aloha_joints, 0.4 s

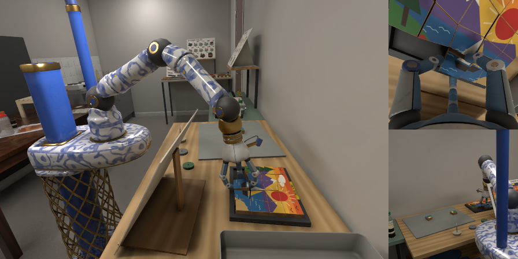R joints 6 56 -28 78 34 44 51, 614 -234 37, 16 -6 -98, -10 -99 5, 49, tips 0 -29 146, 30 16 146, -30 16 146. Torso joints 590. Base. Camera 531 -817 448, -10 93 -35, 99 8 -6
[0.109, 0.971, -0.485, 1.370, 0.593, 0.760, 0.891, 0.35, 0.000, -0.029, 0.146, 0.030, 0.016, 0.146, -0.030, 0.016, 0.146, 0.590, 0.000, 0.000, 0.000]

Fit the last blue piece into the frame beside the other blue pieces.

[0.104, 0.967, -0.485, 1.381, 0.593, 0.745, 0.889, 0.38, 0.000, -0.032, 0.146, 0.033, 0.018, 0.147, -0.031, 0.017, 0.146, 0.590, 0.000, 0.000, 0.000]
